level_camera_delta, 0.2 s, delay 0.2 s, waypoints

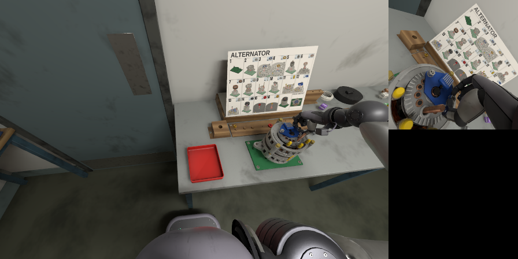R 403 446 318, 1 100 -6, -18 6 98, 4, tips 15 27 91, 15 51 91, 5 36 60, -8 34 54. Base. Head -6 54. Camera 612, 0 81 58, 100 0 0

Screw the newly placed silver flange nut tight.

R501499501501491500496t501507496i501493497m500500501r500500501 B500499500 E505497
